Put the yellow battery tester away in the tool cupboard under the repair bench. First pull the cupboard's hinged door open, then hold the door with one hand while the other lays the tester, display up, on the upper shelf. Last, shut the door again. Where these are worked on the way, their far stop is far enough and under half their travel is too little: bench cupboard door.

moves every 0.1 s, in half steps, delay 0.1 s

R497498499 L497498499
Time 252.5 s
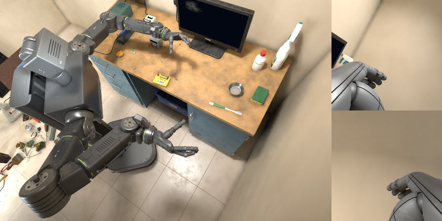C566 R502655294594503534534497406081t513490603i518589604m503590605r489590602l476588586e407629251 L494700425522517404410540486080t513510603i518411604m503411605r489410602l476412586e392698482

Lm500501500
Li498500500m500516499r500509501l500502501
Li497500500m500537488r500536496l502520506
Li496500500m501547468r502554473l505545497
Li497500500m502535463r502544457l506551473
Lr502520462l503532461
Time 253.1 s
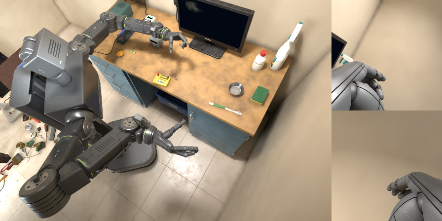C566 R502655294594503534534497406081t513490603i518589604m503590605r489590602l476588586e407629251 L494700425522517404409540486064t513510603i514411604m504455584r490458588l479447589e392698482

Ll502510471
Lm500501494
Lr500499496l501500495
R497504499503500501500 Lr500500498l500500498
R500518496513498507500 Lr500500498l500500498
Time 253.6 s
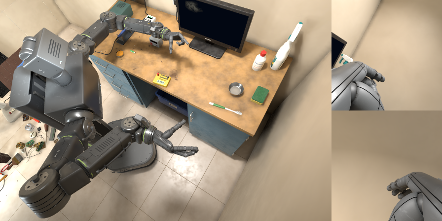C566 R502655294594503534534497406081t513490603i518589604m503590605r489590602l476588586e407629251 L494700425522517404410540486060t513511603i513411604m505464563r491466557l482467552e392698482

R503546492531496518500e504520485 Lr500500499l500500499
R502582490555494530500e504532476
R498618496584494543500e504548467 Ll500500499
R488648513613494556500e505568457
R475666539643496567500e506588450
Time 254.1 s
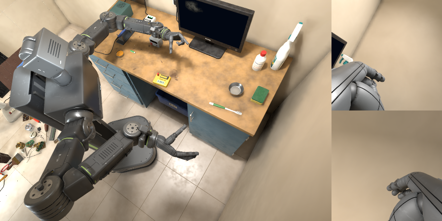C566 R502670293592507539534535413081t513490603i518589604m503590605r489590602l476588586e407634247 L494700425522517404410540486060t513511603i513411604m505464563r492467556l482467551e392698482

R458668577671498578500e510606448
R441650619696504588500e517622454
R429610654717512600500e520634459
R427558673733520614500
R438502672742526627500
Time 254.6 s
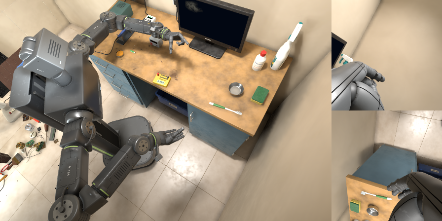C566 R493700313590503544486597520081t513490603i518589604m503590605r489590602l476588586e410657236 L494700425522517404409540486060t513511603i513411604m505464563r492467556l482467550e392698482

R460456652746530639500
R489432617742530650500e547670519
R518436581733532659500e555668538
R543462555722530662500e562662556
R556506537702530663500e560650571
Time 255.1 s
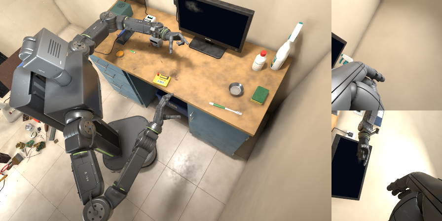C566 R489692341584527547487426566081t513490603i518589604m503590605r489590602l476588586e420695239 L494700425522517404409540486060t513511603i513411604m505464563r492467556l482467550e392698482

R555552533680530659500e558634581
R540592540653530654500e553616588
R520616553625528643500e549596590
R495624561598526630500e543578586
R476618563571522612500e539560579
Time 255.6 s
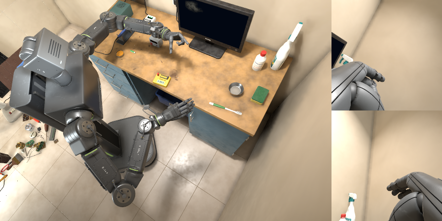C566 R497707349559539570573438473081t513490603i518589604m503590605r489590602l476588586e429715252 L494700425522517404409540486060t513511603i513411604m505464563r492467556l482467550e392698482

R464600558548518592500e531546567
R461578548531514572500e525532555
R470552533519508547500e517520538
R479528517509504527500e511510521
R490512507504502512500e506502508
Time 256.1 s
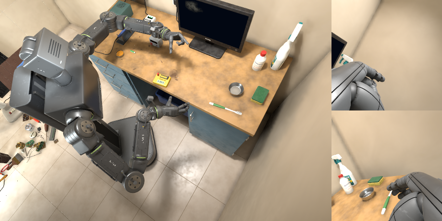C566 R490725360543545578588497453081t513490603i518589604m503590605r489590602l476588586e435725265 L494700425522517404410540486060t513511603i513411604m505464563r492467556l482467550e392698482

Re504500503
hold
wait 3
R496496497
hold
hold
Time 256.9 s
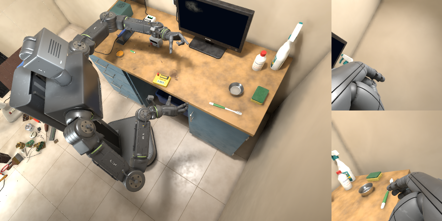C566 R489726360542546578588500452081t513490603i518589604m503590605r489590602l476588586e436725266 L494700425522517404410540486060t513511603i513411604m505464563r492467556l482467550e392698482

hold
R499498498
hold
L500500500503498496500
L503500501505494493500
L508500503508488489500
L512502505513484485500e501508497
L515504508518480482500e501508497
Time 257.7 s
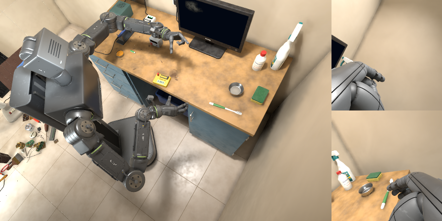C566 R489725360542546578588500452081t513490603i518589604m503590605r489590602l476588586e436725266 L495701425525518405411543485060t513511603i513411604m505464563r492467556l482467550e392699482

L517508512523474479500e498512496
L520512513530470479500e496518496
L519520515535468480500e495522494
L521526519542466481500e495524494
L518534522548466485500e492526493
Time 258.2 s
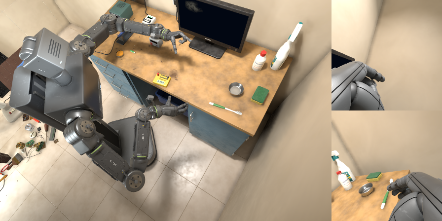C566 R489725360542546578588500452081t513490603i518589604m503590605r489590602l476588586e436725266 L499703428545529415422559479060t513511603i513411604m505464563r492467556l482467550e391702481

L514544524555466488500e492526493
L507554523562470494500
L500564522570476501500
L490570521577482506500e484532490
L479576517580492509500e481534489
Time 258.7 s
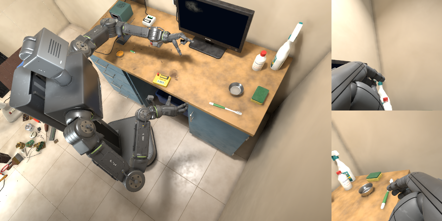C566 R489725360542546578588500452081t513490603i518589604m503590605r489590602l476588586e436725266 L503714434564553444430571488060t513511603i513411604m505464563r492467556l482467550e389707480

L467580510582504513500e479536488
L455582504584516516500e475532490
L443580497582528517500e477528489
L435574490581542515500e475528490
L428568485578554513500e475526490
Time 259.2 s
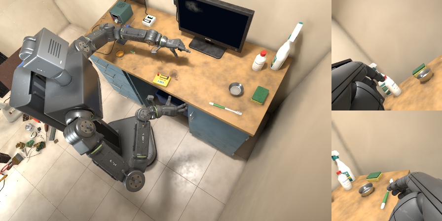C566 R489725360542546578588500452081t513490603i518589604m503590605r489590602l476588586e436725266 L496731438557580482425560529060t513511603i513411604m505464563r492467556l482467550e384714478

L422558478572564509500e475526490
L419548476564572504500e472524489
L417538472556578497500e472522489
L418528469549580491500e472520489
L421518468541582484500e475520490
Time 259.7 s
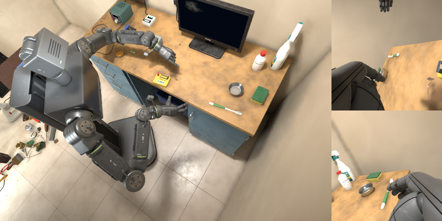C566 R489725360542546578588500452081t513490603i518589604m503590605r489590602l476588586e436725266 L480744435550587501449528581060t513511603i513411604m505464563r492467556l482467550e378719476

L427510469533580481500e478518491
L431504469527578478500e479516490
L437500471519572475500e480514492
L444496472514566475500e482512491
L450492476510556475500e486510494
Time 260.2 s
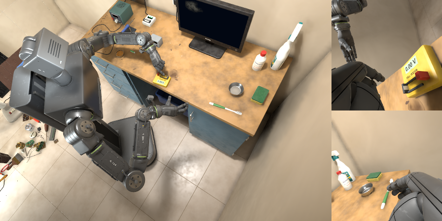C566 R489725360542546578588500452081t513490603i518589604m503590605r489590602l476588586e436725266 L466746428560580491503509600060t513511603i513411604m505464563r492467556l482467550e372722474

L459492480506548477500e488508495
L465492484504538480500e491506496
L473492487502530486500e494504496
L482494491502520490500
hold
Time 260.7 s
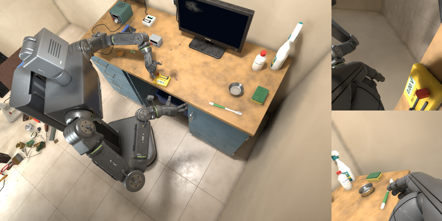C566 R489725360542546578588500452081t513490603i518589604m503590605r489590602l476588586e436725266 L457744423565571473537501593060t513511603i513411604m505464563r492467556l482467550e369724473

hold
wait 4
L497498499
L496498497
hold
hold
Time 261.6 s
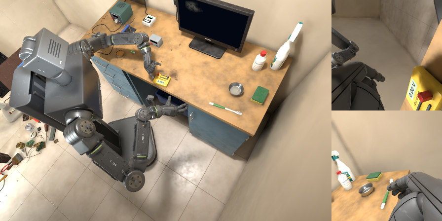C566 R489725360542546578588500452081t513490603i518589604m503590605r489590602l476588586e436725266 L456744423566569470541500591060t513511603i513411604m505464563r492467556l482467550e369724473

hold
L493518499500502500500
L487538500
L484558499500504500500
L483566497500504500500
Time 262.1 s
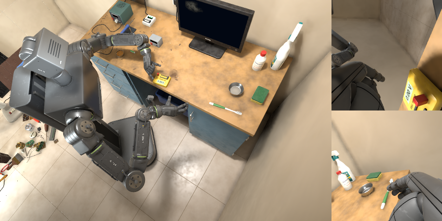C566 R489725360542546578588500452081t513490603i518589604m503590605r489590602l476588586e436725266 L455748423565569470542500591060t513511603i513411604m505464563r492467556l482467550e368724473

L489564496
L493558495500502500500
L496546497
L498536496
L499522498
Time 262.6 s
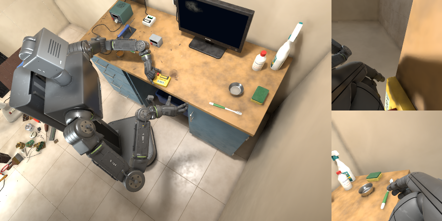C566 R489725360542546578588500452081t513490603i518589604m503590605r489590602l476588586e436725266 L453760422565569468544500590060t513511603i513411604m505464563r492467556l482467550e365728469

hold
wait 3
Lt500497501i500503501
Lt500495501i500505501
hold
Lt500490502i500509502m500500498r500500499l500500499
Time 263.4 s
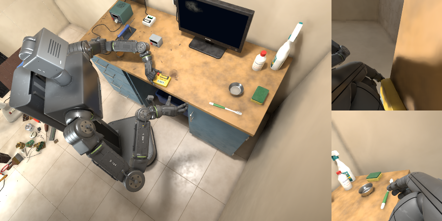C566 R489725360542546578588500452081t513490603i518589604m503590605r489590602l476588586e436725266 L454762422565569468544500590055t513507604i513415605m505464563r492467556l482467550e365729468

Lt500479503i500520503m500500497r500500497l501500498
Lt501468502i501531502
L498496496m500500497l501500498
L497484486500498500500t502466498i502534499r500500498l501500498
L493472468500494500500m500500497r500500498
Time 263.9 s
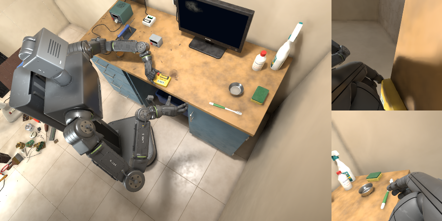C566 R489725360542546578588500452081t513490603i518589604m503590605r489590602l476588586e436725266 L453762422565569468544500590049t513503605i513419606m505464559r492467553l482467548e365729468

L490466440502488499500r500500498l500500498
L485472411500482500500m501500497r500500498l500500498
L485480389500476500500
L486488377499474498500t500466499i502531499m500500497r500500498l500499498
L489494376499472498500e505560433
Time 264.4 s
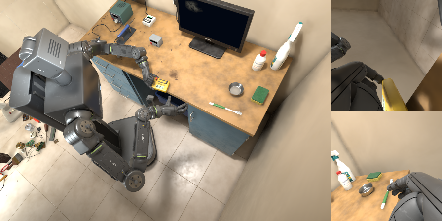C566 R489725360542546578588500452081t513490603i518589604m503590605r489590602l476588586e436725266 L452757407567570477533499594048t513503605i513421606m506464555r492467550l482467545e364731467

L495498377497470499500e508572413
L503500380498470501500i501530499m500499499r500499499l500499499e512576394
L510498386498468501500e515574383
L520496396500468500500e519564377
L526496409500468500500e521554380
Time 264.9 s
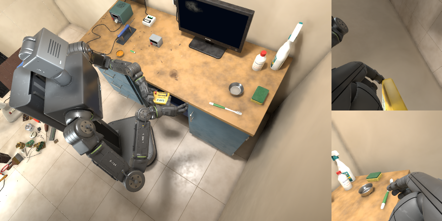C566 R489725360542546578588500452081t513490603i518589604m503590605r489590602l476588586e436725266 L452757383570570491512500599049t512503604i514421606m505463553r492466548l482466543e366745449

L532494426500472500500t502465499r500499499l500499499e523540390
L534494443500476500500
L525494465500484500500
L512496483
Lr499499500
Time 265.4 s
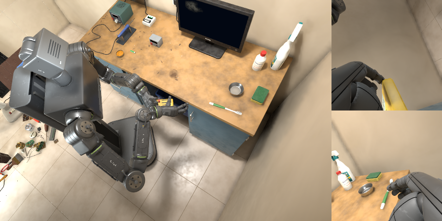C566 R490725360542546578588500452081t513490603i518589604m503590605r489590602l476588586e436725266 L459757370570571504495500600049t512503604i514421606m505463553r492465547l482465543e371753428

hold
hold
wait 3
L497500504
hold
hold
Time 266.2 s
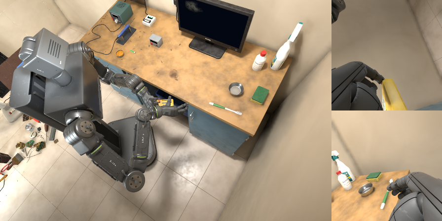C566 R489725360542546578588500452081t513490603i518589604m503590605r489590602l476588586e436725266 L459757370571571504494500600049t512503604i514421606m505463553r491464547l481465543e371753427

Lt503465499
hold
hold
R497500499 L497500499
R498504501e500506500 L498506501e502508499
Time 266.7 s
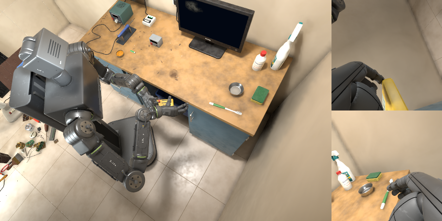C566 R489725360542546578588500452081t513490603i518589604m503590605r489590602l476588586e436725266 L459757370571571504494500600049t514504605i513421606m505463553r491464547l481465543e371753427

R498512501e500514500 L498512501e502514499
R498520501e500524500 L498520501e502524499
R498528501e500532500 L498528501e502532499
R498538501e500540500 L497536499e502540499
R498546501e500546500 L497546499e502548499
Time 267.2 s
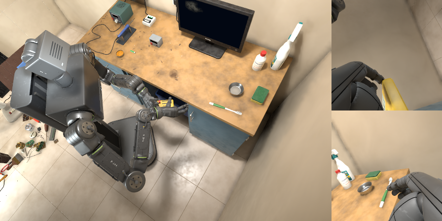C566 R490729360542546578588500452081t513490603i518589604m503590605r489590602l476588586e436728266 L459760370571571504494500600049t514504605i513421606m505463553r491464547l481465543e371756427

R498554501e500552500 L498554501e500552500
R497560499e497556499 L498560501e498554501
R497564499e495558498 L498564501e496554502
R496560502e496558500 L498560501e498554501
R496558502e498556501 L498558501e500554500
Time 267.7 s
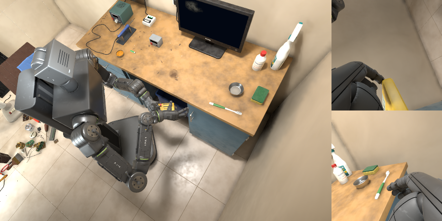C566 R490740360542546578588500452081t513490603i518589604m503590605r489590602l476588586e435739266 L459772370571571504494500600049t514504605i513421606m505463553r491464547l481465543e370767427

R498554501e500556500 L498554501e500554500
R498554501e500554500 L498554501e503554501
R498554501e500554500 L498552501e503554501
R498550501e500554500 L498550501e502554499
R498552501e500554500 L498552501e502554499
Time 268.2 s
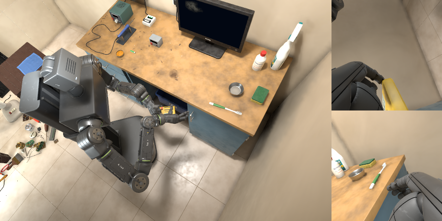C566 R489752360542546578588500452081t513490603i518589604m503590605r489590602l476588586e435751266 L459784370570571504494500600049t514504605i513421606m505463553r491464547l481465543e370778427

R497550499e500554500 L498550501e502554499
R497554499e500554500 L497554499e502554499
R498552501e500554500 L497552499e502554499
R498552501e500554500 L498552501e502554499
R498554501e500554500 L498554501e500554500
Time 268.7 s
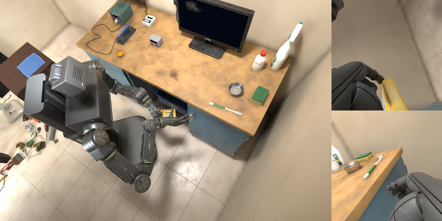C566 R489764360542546578588500452081t513490603i518589604m503590605r489590602l476588586e435764266 L459796370570571504494500600049t514504605i513421606m505463553r491464547l481465543e370791427

R498554501e500554500 L498552501e502554499
R498552501e500554500 L498552501e502554499
R498550501e500554500 L498550501t501464499i501529499e502554499
R498550501e502552499 L500550500e503554501
R498554501e500554500 L500554500e503554501
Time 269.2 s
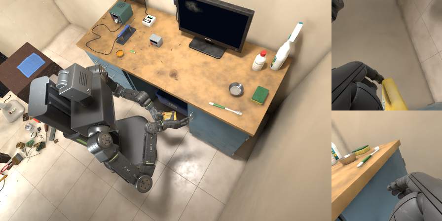C566 R489774360542546578588500452081t513490603i518589604m503590605r489590602l476588586e435773266 L459806370570571504494500600049t514503605i513421606m505463553r491464547l481465543e370800427

R498554501e500554500 L498554501e502554499
R498552501e500554500 L498552501e502554499
R498552501e500554500 L498552501e500554500
R498550501e500554500 L497550499e502554499
R498554501e500554500 L497552499e500554500
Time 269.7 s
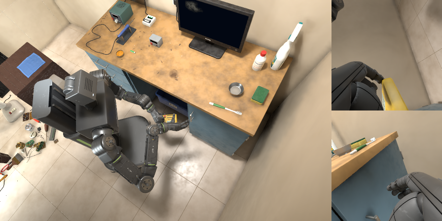C566 R489786360542546578588500452081t513490603i518589604m503590605r489590602l476588586e435784266 L459817370571571504494500600048t514503605i513420606m505463553r491464547l481465543e370812427

R497552499e500554500 L498550501e502554499
R497552499e500554500 L498552501e502554499
R500552500e500554500 L500552500e502554499
R500552500e500554500 L500552500e502554499
R498552501e500554500 L498554501e500554500
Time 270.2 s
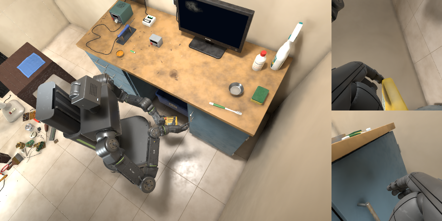C566 R489797360542546578588500452081t513490603i518589604m503590605r489590602l476588586e435795266 L459828370571571504494500600048t514503605i513420606m505463553r491464547l481465543e370823427

R498554501e500554500 L498554501e500554500
R498554501e500554500 L498554501e500554500
R498552501e500554500 L498550501e502554499
R498552501e500554500 L498552501e502554499
R498552501e500554500 L498552501e502554499
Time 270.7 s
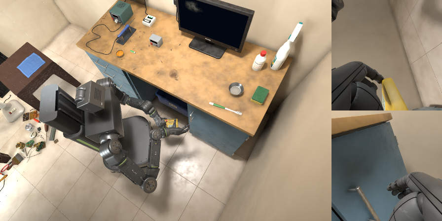C566 R489808360542546578588500452081t513490603i518589604m503590605r489590602l476588586e435807266 L459840370571571504494500600048t514503605i513420606m505463553r491464547l481465543e370834427

R500552500e500554500 L499552498e502554499
R500548500e502552499 L499548498e504554500
R498542501e504550500 L500542500e506554499
R498532501e505542502 L498534501t500465498e506548499
R498524501e504532500 L498524501e504536498
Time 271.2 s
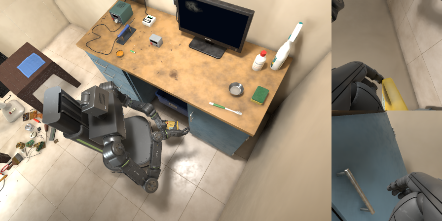C566 R489819360542546578588500452081t513490603i518589604m503590605r489590602l476588586e435818266 L459850370571571504494500600048t514503605i513420606m505463553r491464547l481465543e370845427

R498516501e502520499 L498514501e502520499
hold
hold
hold
R500500500
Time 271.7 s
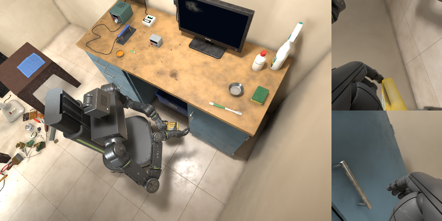C566 R489822360542546578588500452081t513490603i518589604m503590605r489590602l476588586e436822266 L459853370571571504494500600048t513502605i513420606m505463553r491464547l481465543e371850427

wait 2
R517490507t500504501i500496501m500496500r500496500l500497502
R536480518t500509501i500491501m500490500r500491500l500493504
R553474530t500511501i500488501m500488500r500488500l500491504
R562474539t500513500i500488500m500488500r500488500l501490504
R558478545t500511500i500489500m500488500r500488500l501491503
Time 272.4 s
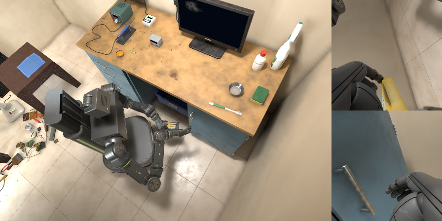C566 R494820362542546578588500452070t513498605i518580606m503581605r490581602l476581589e439822269 L459853370571571504494500600048t513502605i513420606m505463553r491464547l481465543e371850427

R550482547t500511500i500489500m500488500r500488500l500491501e539496552
R537488542i500493500r500492500
R525492537t500509500i500497500m500499500r500495500l500495500
R513496522t500501500i500498500m500498500l500499500
Rt500503500i500496500m500496500r500497500l500496500
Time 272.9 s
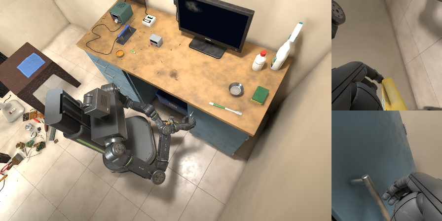C566 R504817371542546578588500452041t513513605i518566606m503566605r490566602l477569592e446821280 L459853370571571504494500600048t513502605i513420606m505463553r491464547l481465543e371850427

Rt500508498i500494499m500496499
Rt501521496i500489498m500494499l500497500
Rt500502500i500498500m500499500
Rt500494502i500503501
Rt499489502
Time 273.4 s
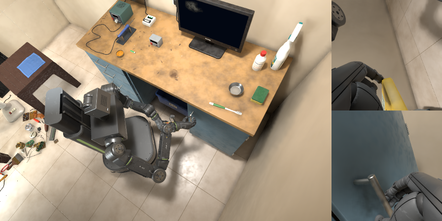C566 R505817372542546578588500452020t513527603i518557604m503561605r490563602l477565592e447821281 L459853370571571504494500600048t513502605i513420606m505463553r491464547l481465543e371850427

Rt500500501i500497500m500498500r500497500l500497500
Rt500506500i500494500m500495500r500495500l500495500 Lt502465498
Rr500495500l500495500
Rt500506500i500495500m500495500r500495500l500495500
Rt500505500i500494500m500495500r500495500l500495500
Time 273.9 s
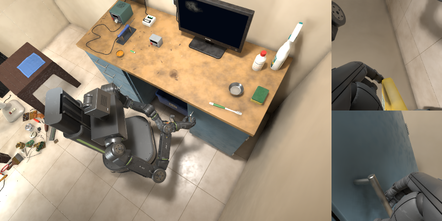C566 R505817372542546578588500452022t513523605i518556606m503558605r490559602l477560592e447821281 L459853370571571504494500600048t513502605i513420606m505463553r491464547l481465543e371850427

Rt500505500i500494500m500495500r500495500l500495500
Rt500505500i500494500m500495500r500495500l500495500
Rt500505500i500494500m500495500r500495500l500495500
Rt500506500i500494500m500495500r500495500l500495500
Rt500506499i500494499m500495500r500494500l500495500
